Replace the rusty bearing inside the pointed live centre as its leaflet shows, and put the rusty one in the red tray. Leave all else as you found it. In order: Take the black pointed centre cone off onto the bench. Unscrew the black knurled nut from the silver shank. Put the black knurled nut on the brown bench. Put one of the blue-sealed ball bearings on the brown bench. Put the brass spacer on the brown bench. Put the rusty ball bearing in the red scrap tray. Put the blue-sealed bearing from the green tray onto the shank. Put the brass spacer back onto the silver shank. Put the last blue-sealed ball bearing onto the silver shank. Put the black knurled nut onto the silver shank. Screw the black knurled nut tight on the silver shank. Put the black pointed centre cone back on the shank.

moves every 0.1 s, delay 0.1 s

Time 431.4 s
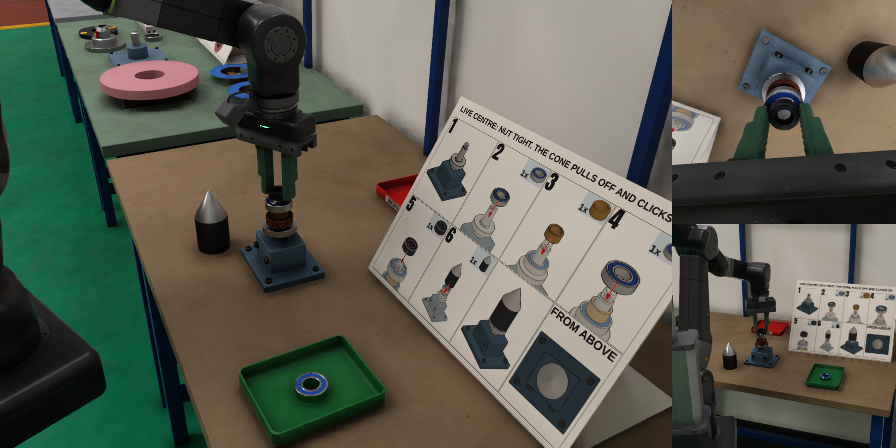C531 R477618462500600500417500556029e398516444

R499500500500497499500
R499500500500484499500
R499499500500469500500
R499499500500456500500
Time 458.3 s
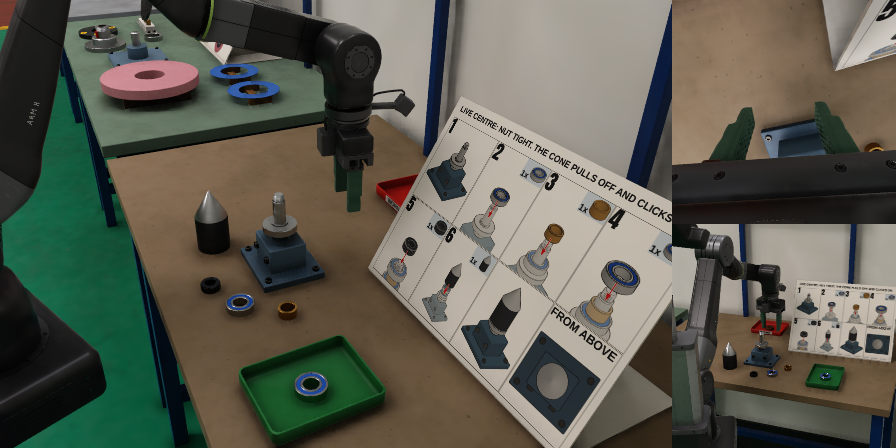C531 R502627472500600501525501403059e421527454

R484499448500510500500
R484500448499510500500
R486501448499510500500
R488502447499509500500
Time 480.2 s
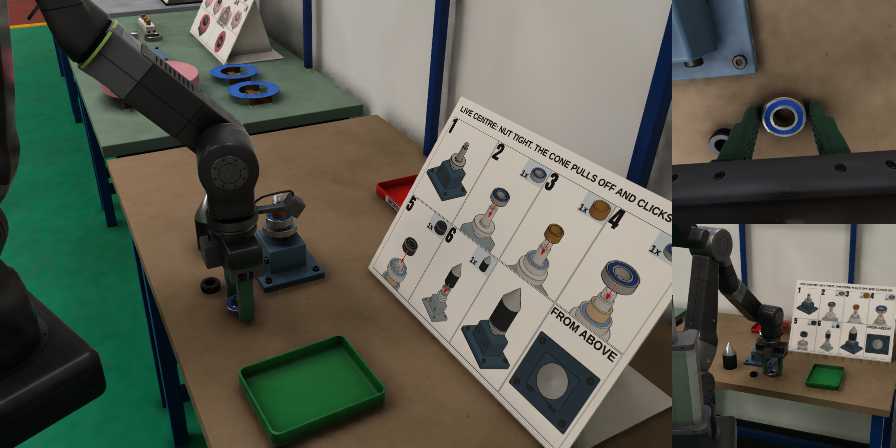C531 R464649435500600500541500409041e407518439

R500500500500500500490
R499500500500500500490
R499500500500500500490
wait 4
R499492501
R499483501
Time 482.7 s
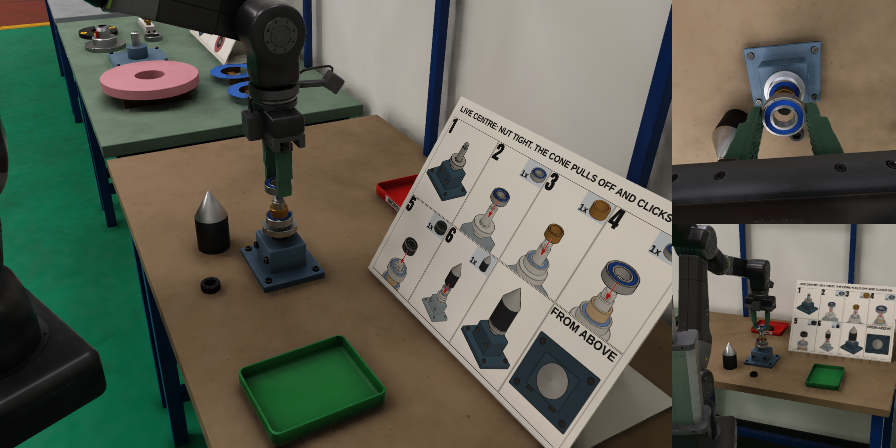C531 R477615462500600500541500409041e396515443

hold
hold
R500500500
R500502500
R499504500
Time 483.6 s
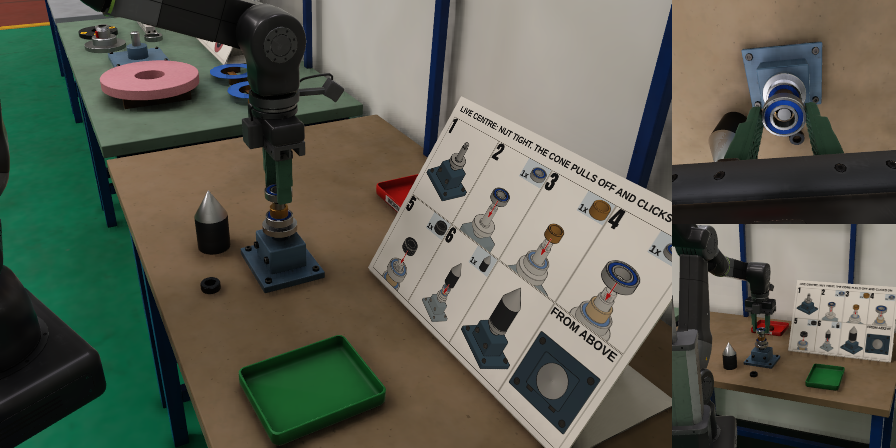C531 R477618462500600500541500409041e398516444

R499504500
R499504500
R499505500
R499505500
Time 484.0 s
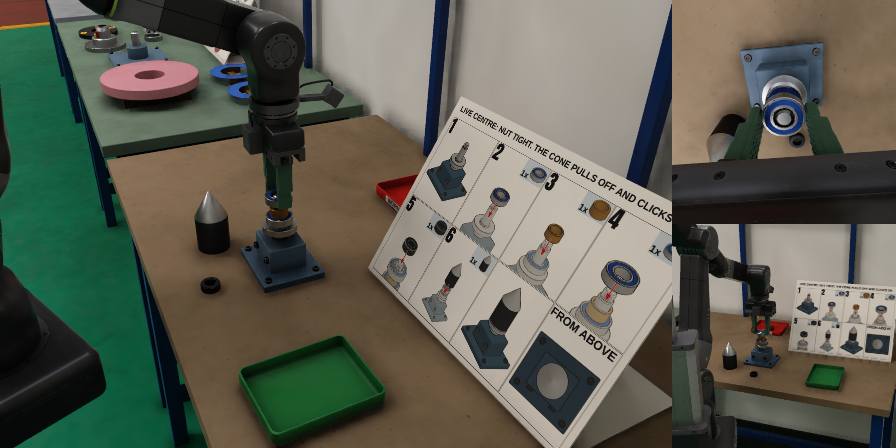C531 R477620462500600500541500409041e399516444

R499505500
R499503500
hold
R499500500
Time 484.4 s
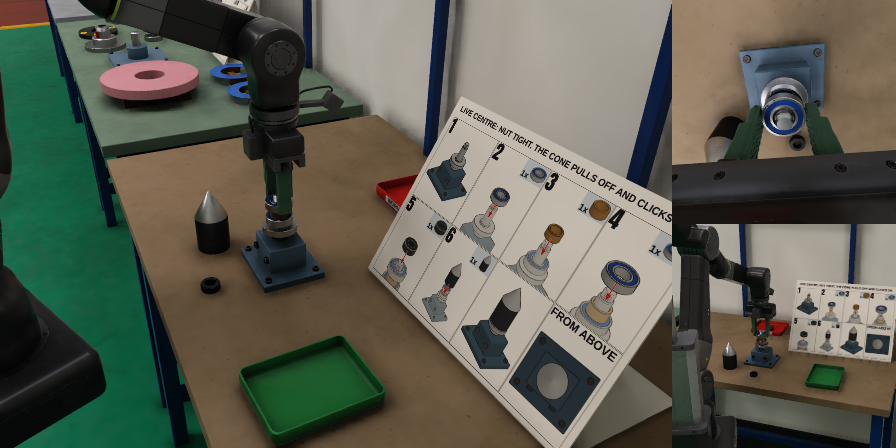C531 R477622462500600500541500409041e399516445

hold
hold
R499500500500500500516
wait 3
R499494500
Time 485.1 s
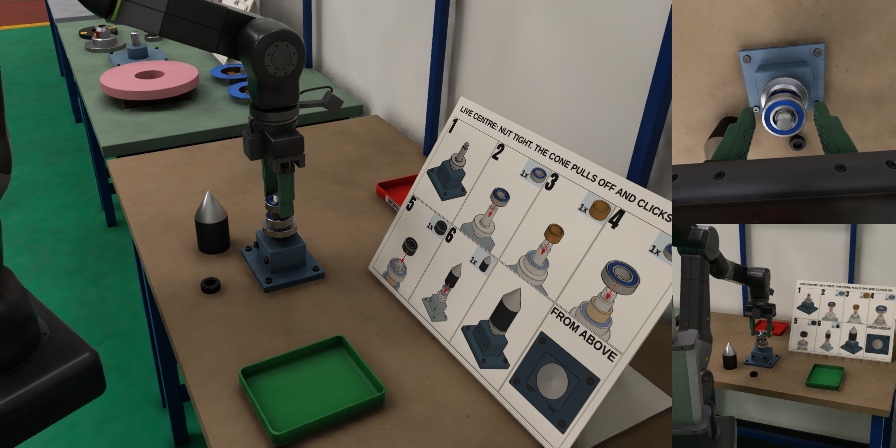C531 R477622462500600500541500409057e399516445

R499486500
R498478499500500499490
R494472497
R484477491
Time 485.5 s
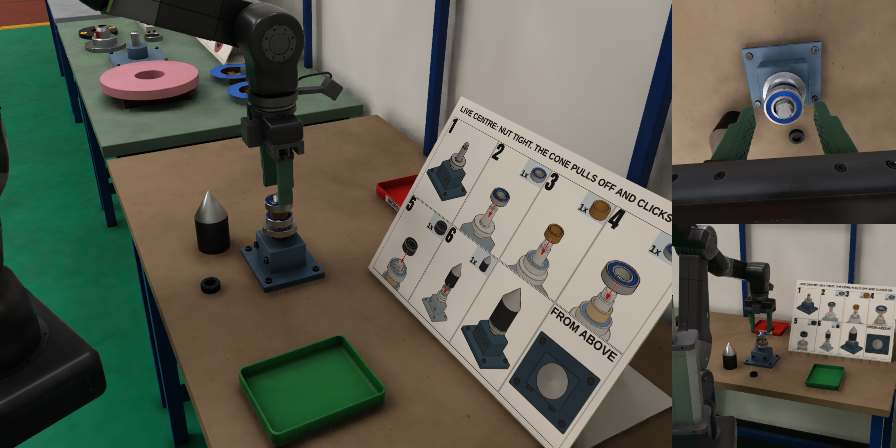C531 R477616462501600500541500409057e397515444

R469491482
R459509477
R458523476
R464534479
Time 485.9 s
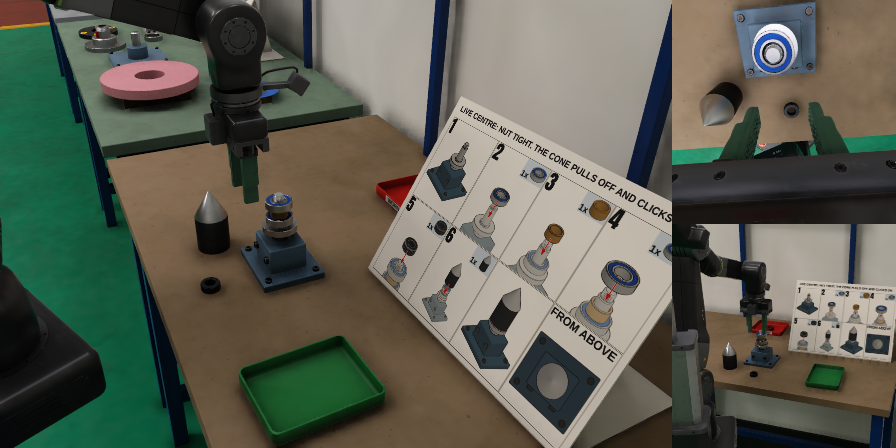C531 R463615454501600500541500409047e385513438

R471541484
R479543489
R486540492
R492534496
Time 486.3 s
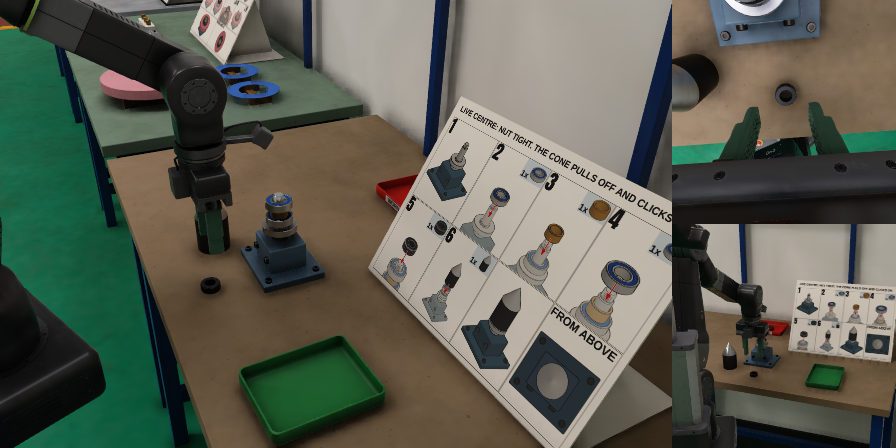C531 R452632448501600500541500409047e382512437

R497526498
R499516499
R499507500
hold
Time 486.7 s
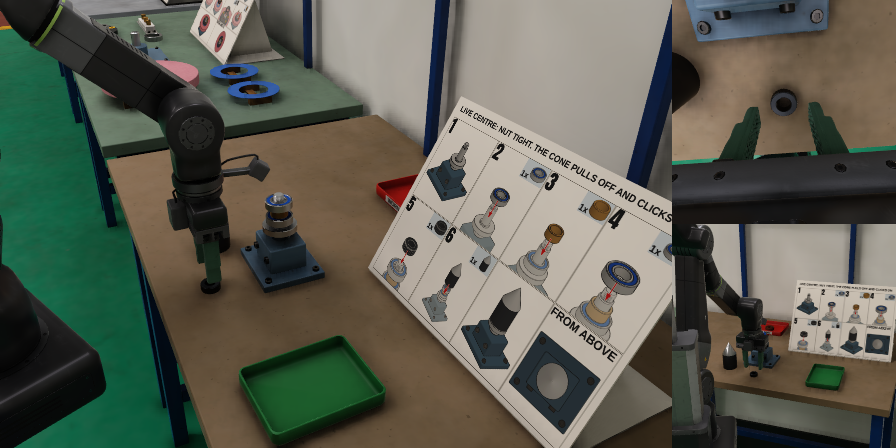C531 R451642447500600500541500409047e390514440

hold
R500499500
hold
hold
R500500500
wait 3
R500507500
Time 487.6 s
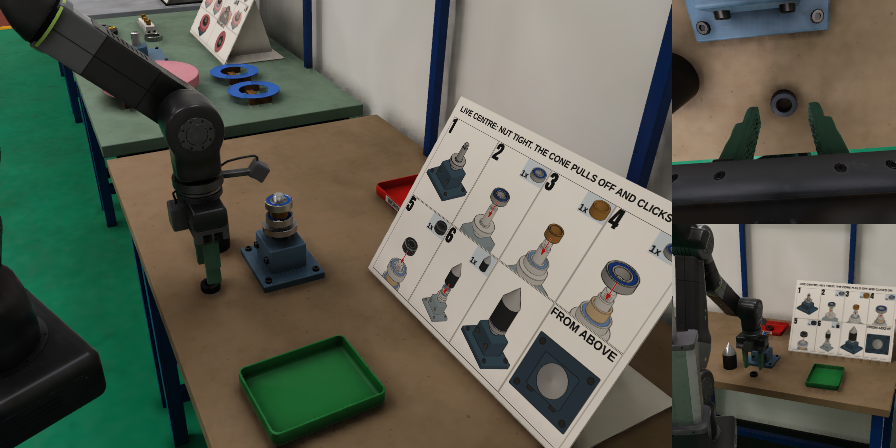C531 R451642447501600500541500409047e391514440

R500515500
R500517500500500501500
R499514500
R499508500
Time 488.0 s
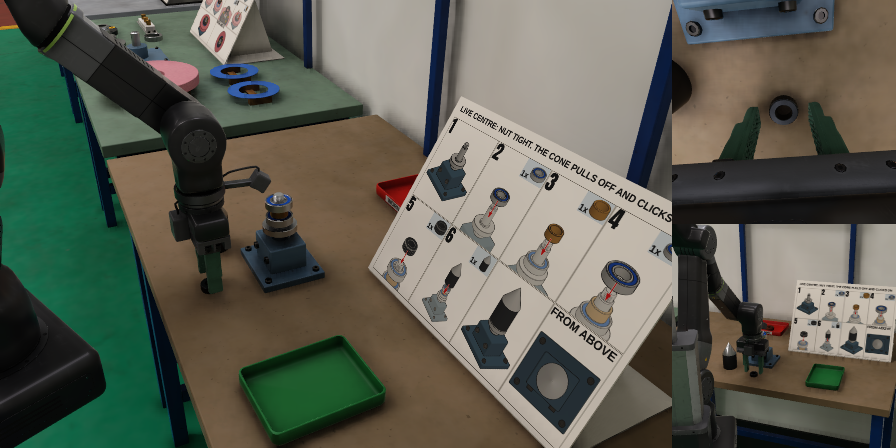C531 R451647447500600500541500409047e395515442

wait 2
R499500500500500500460
R499500500500500500460
R500500500500500500460
hold
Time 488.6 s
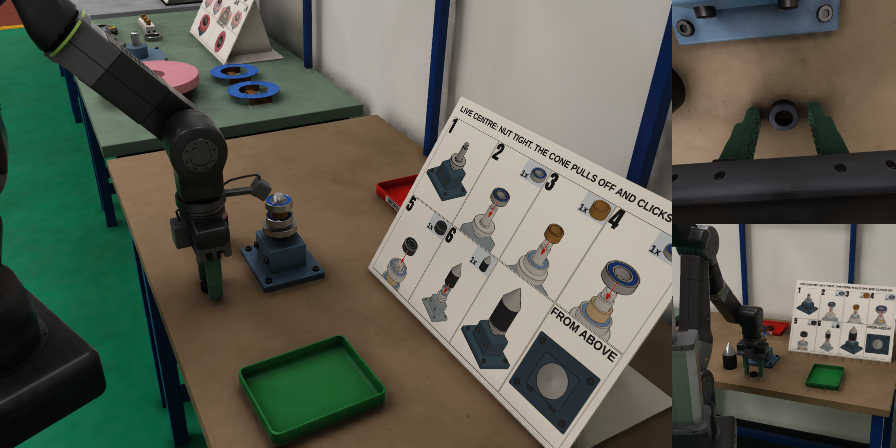C531 R451649447500600500541500409047e397515443

hold
R499499500500500500471
hold
hold
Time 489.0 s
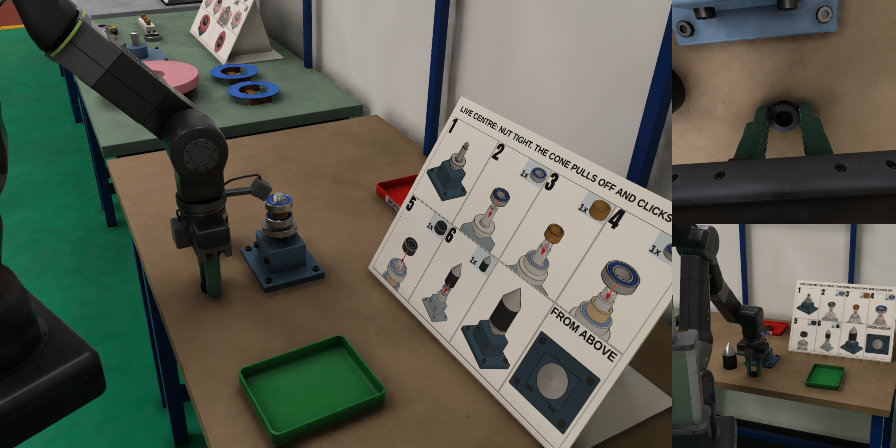C531 R451649447500600500541500409029e398515443

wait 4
R500492501
R500482501
R500471500500498499500
R501464501500494500500
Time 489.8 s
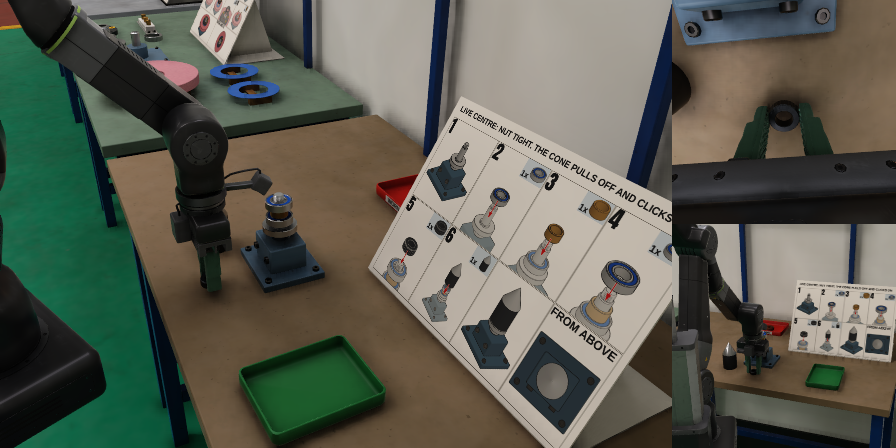C531 R451646447500600500541500409029e394515441

R505457504500482500500
R510455506500470500500
R514459508499459500500
R517466510499452500500
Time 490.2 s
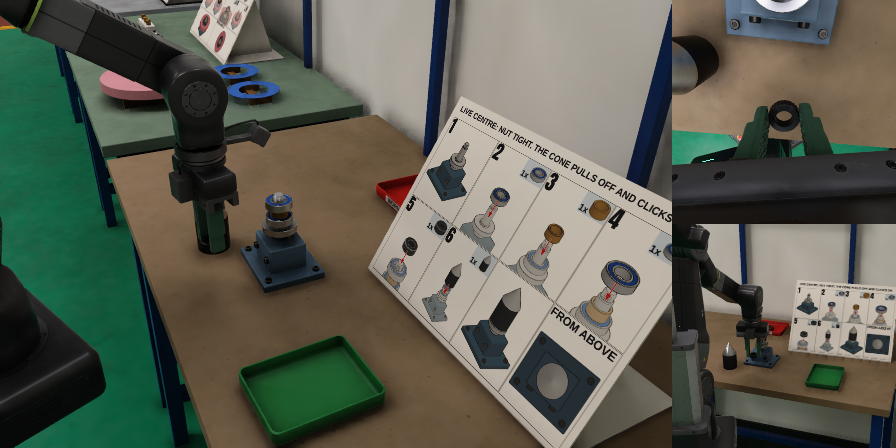C531 R454628448500600500563500422029e382512436

R518472511500449500500
R518477511500449500500
R518482511500449500500
R518486511500448500500
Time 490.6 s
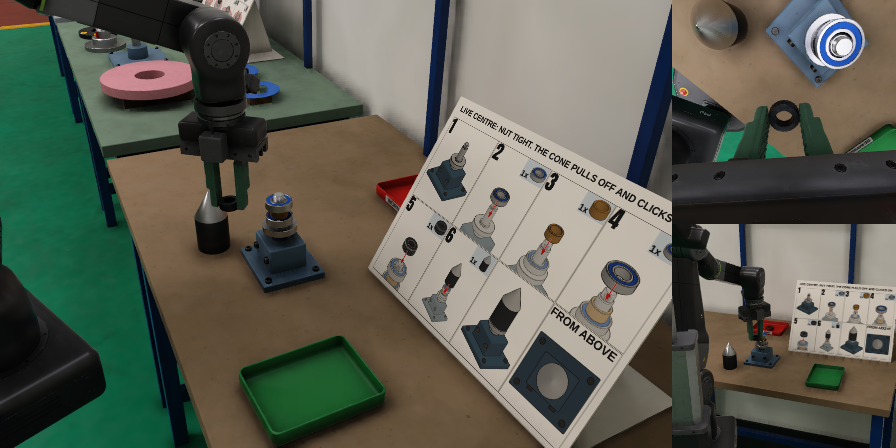C531 R461615453500600500599500484029e382512437

R518489511500448500500
R517491510500448500500
R517494510500448500500
R518497510500448499500
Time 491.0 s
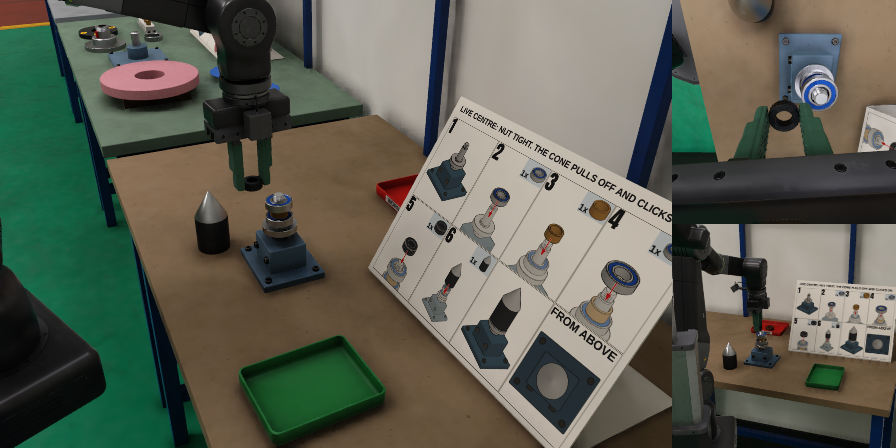C531 R469611458500600500582501557029e387513439

R517504510500451499500
R514509509500456500500
R508512506500472500500
R503512502501489500500
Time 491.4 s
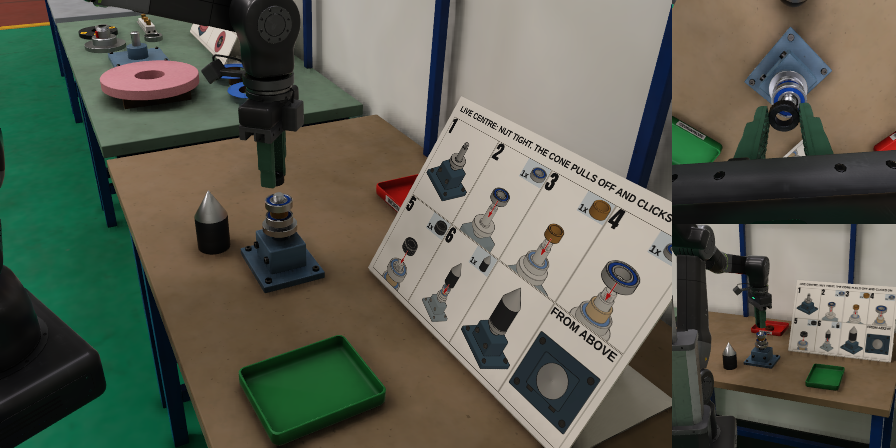C531 R476612462500600499524501597029e395515443

R500507500
hold
hold
hold
hold
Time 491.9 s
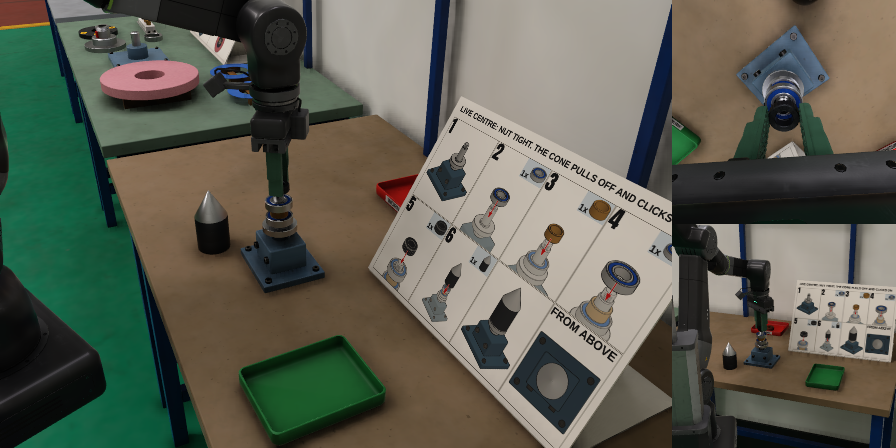C531 R477615462500600500514500599029e397515444

R498500500
hold
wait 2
R499501499
R499503499
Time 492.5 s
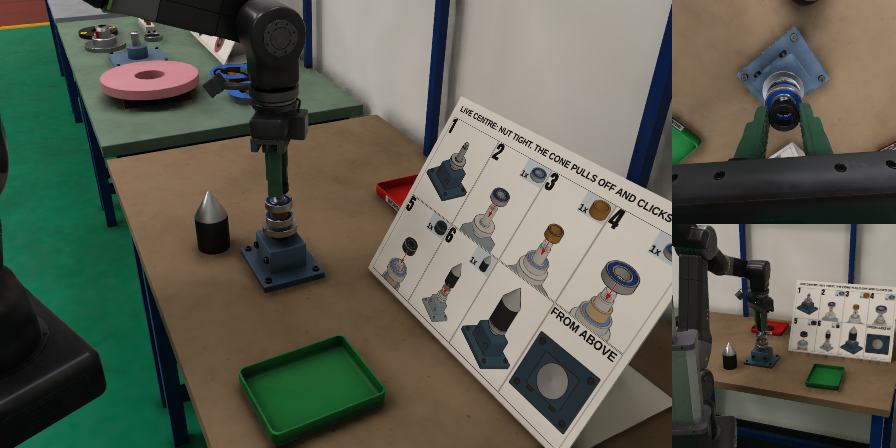C531 R477615462500600500514500599029e397515444

R499504499
R499505500
R499504500
R499501500499500499500
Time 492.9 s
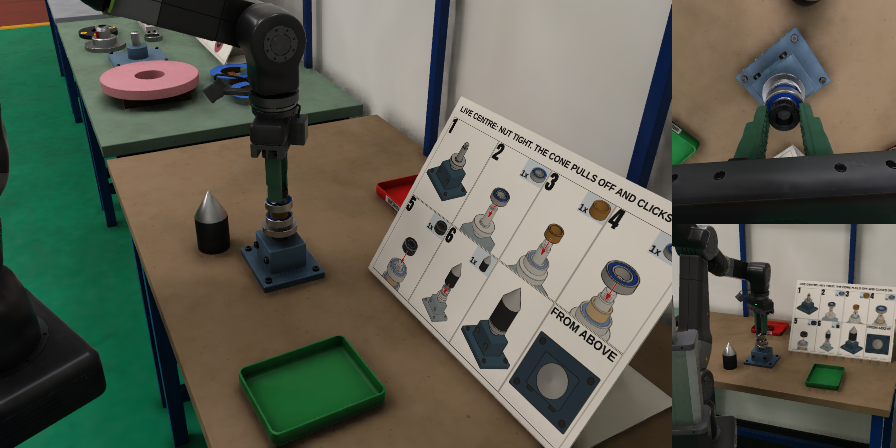C531 R477617462500600500514500599029e397516444

hold
hold
R499501500500515500500
R499501500500532500500
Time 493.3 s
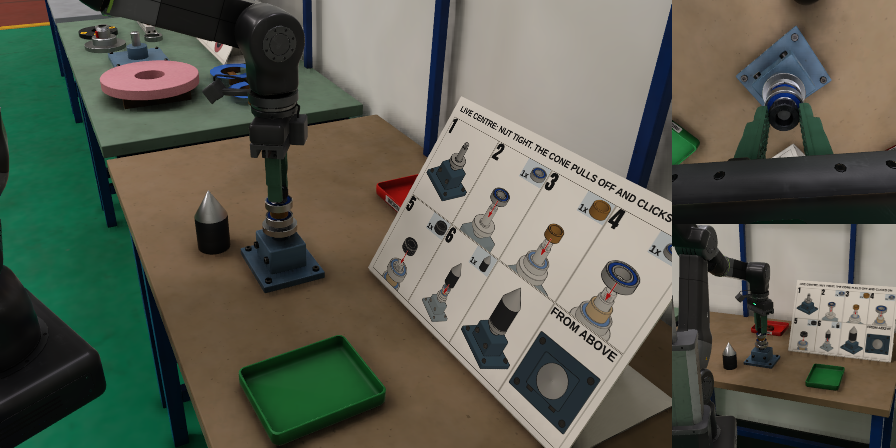C531 R477617462500600500516500599029e397516444

R499501500500545500500
R499501500500553500500
R499501500500556500500
R499501500500557500500
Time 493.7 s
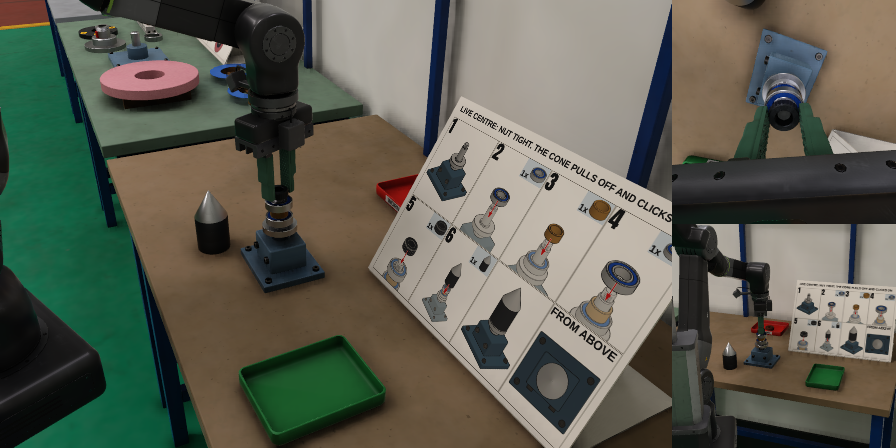C531 R477618462500600500575500566029e397516444

R499501499500557500500
R499501499500557500500
R499501499500557500500
R499501499500557500500
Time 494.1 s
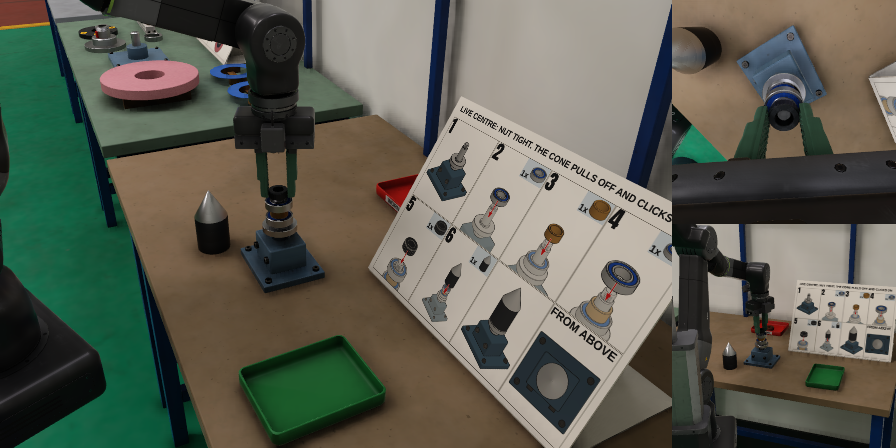C531 R477618462500600500599500489029e397516444

R499501500500557500500
R499501500500557500500
R499501500500557500500
R499501499500557500500
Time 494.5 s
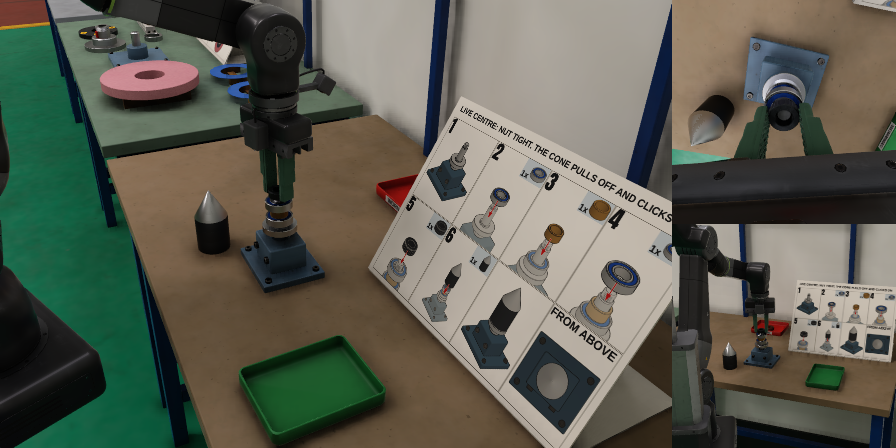C531 R477618462500600500558500419029e398516444

R499501500500557500500
R498501500500557500500
R498501500500557499500
R498501500500557500500
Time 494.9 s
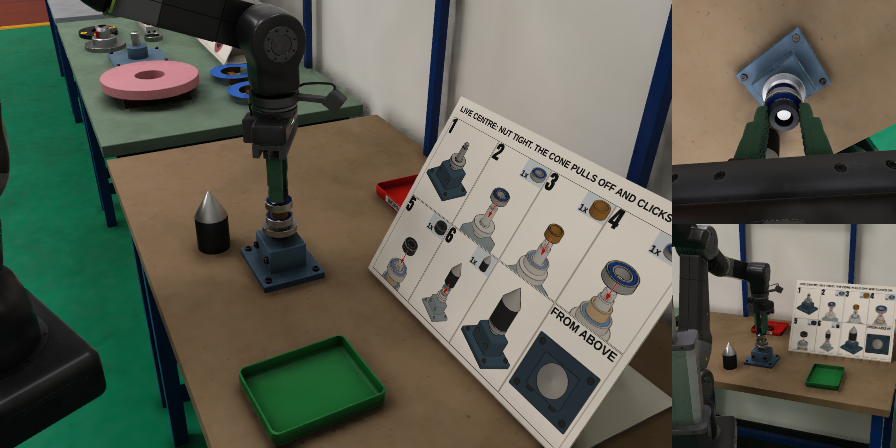C531 R477618462500600500479500402029e398516444

R498501500500557500500
R499501500500557500500
R499501500501557500500
R499501500501558500500
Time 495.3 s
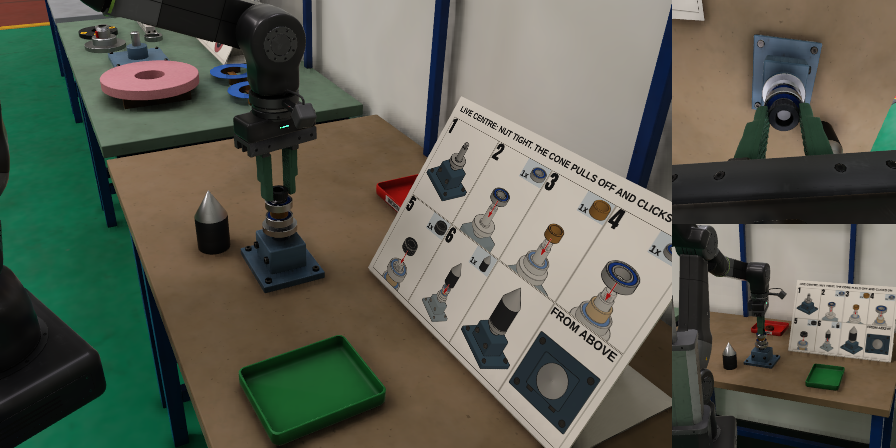C531 R477618462500600500413500450029e398516444

R499501500500558500500
R499501500500556500500
R499501500500549500500
R499501500500540500500
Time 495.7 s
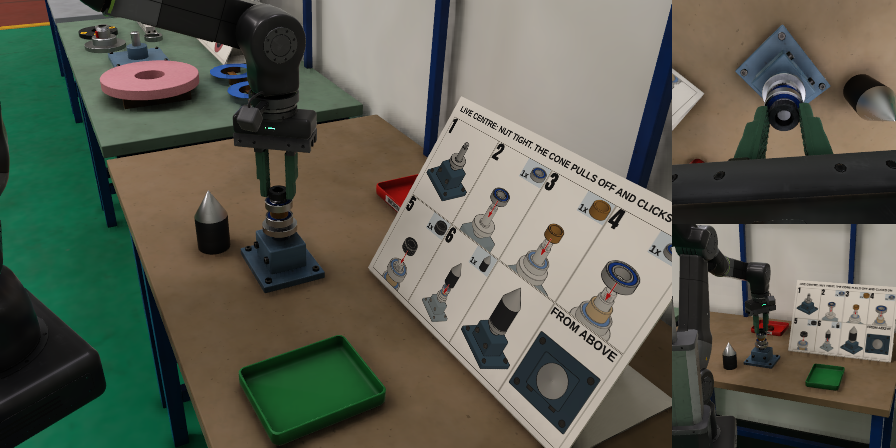C531 R477618462500600500404500529029e398516444

R499501500500523500500
R499501500500509500500
hold
hold
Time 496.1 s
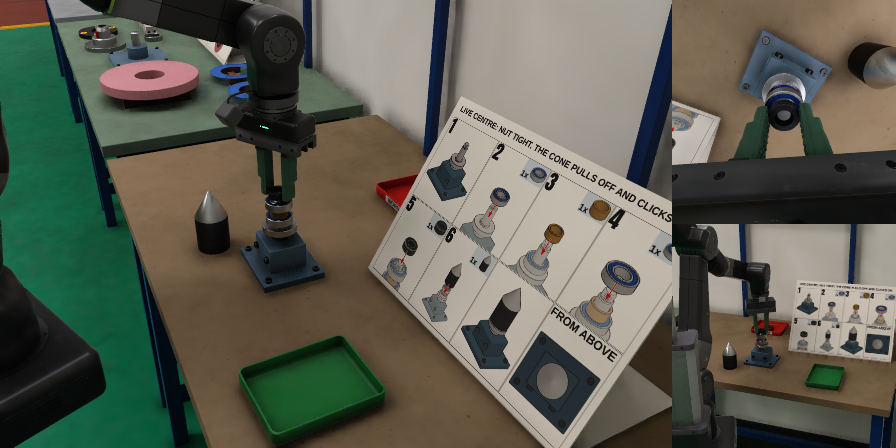C531 R477618462500600500417500555029e398516444

R499499500
hold
hold
hold
R499500500500500500514
R499500500500500500509
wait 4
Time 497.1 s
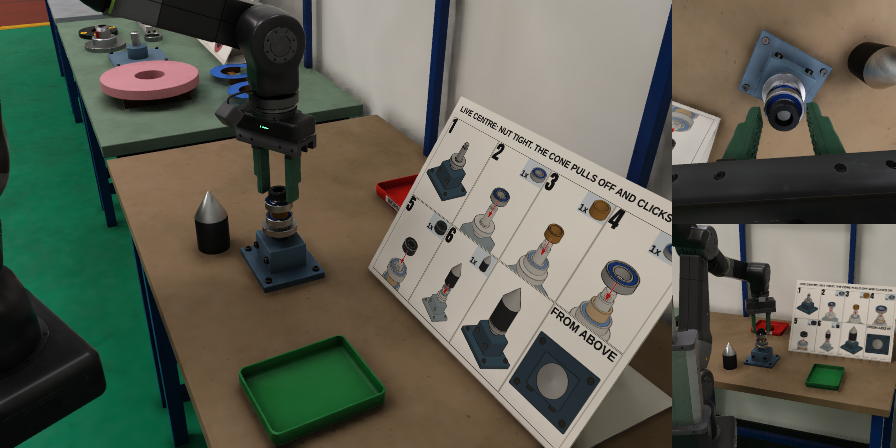C531 R477618462500600500417500555043e398516444

hold
hold
hold
R500499500500494500500
R499499500500485499500
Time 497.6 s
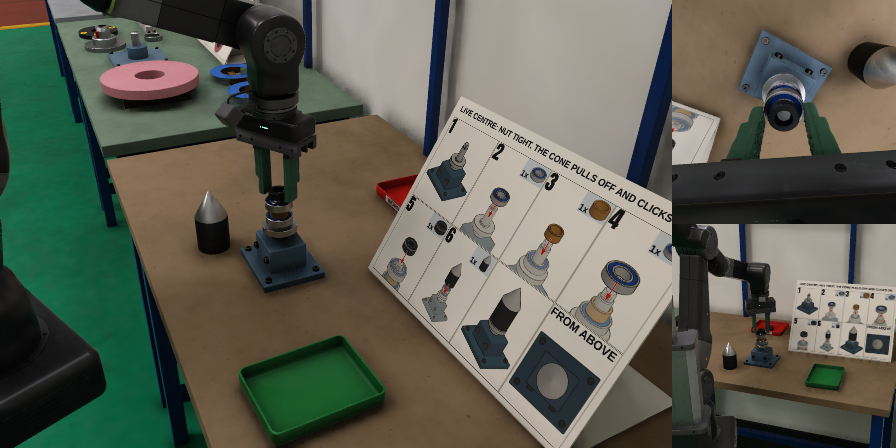C531 R477618462500600500416500555038e398516444

R499500500500469499500
R499499500500454500500
R499500500500446500500
R499500500500444500500
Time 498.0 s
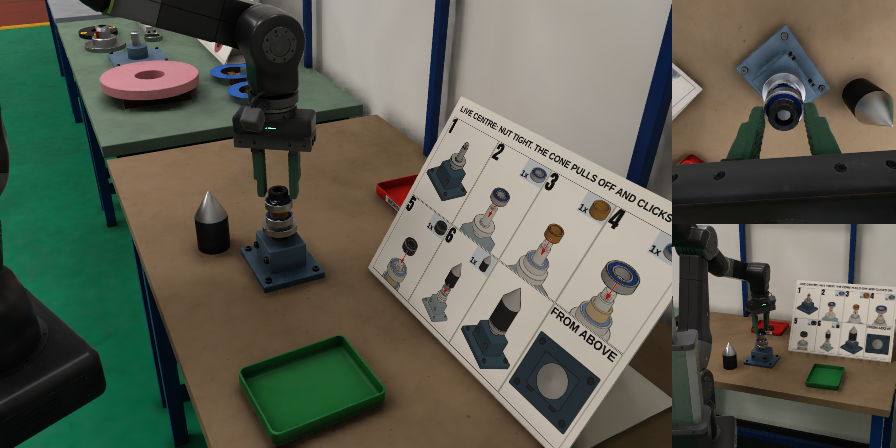C531 R477618462500600500400500505038e397516444

R499499500500444500500
R500499500500444500500
R499500500500444500500
R499500500499444500500
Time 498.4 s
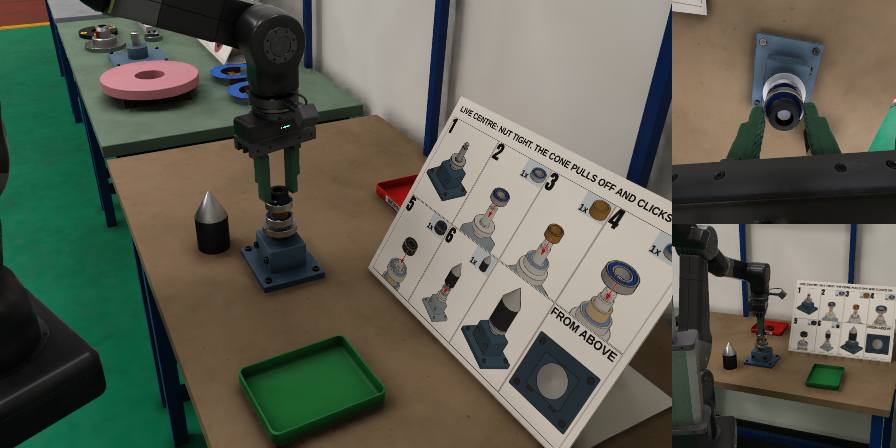C531 R477618462500600500429500429038e397516444

R499499500499443500500
R499499500500443500500
R499499500500444500500
R499500500500444500500
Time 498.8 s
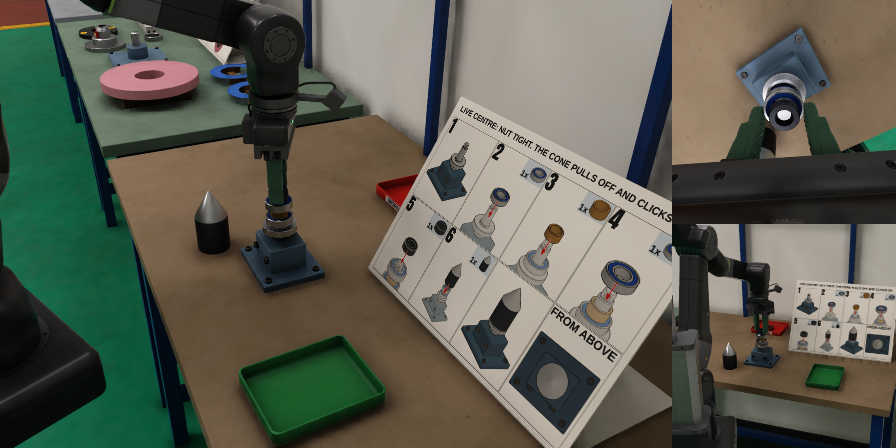C531 R477618462500600500505500400038e397516444

R499500500500444500500
R499500499500444500500
R499499499500444500500
R499499500500443500500
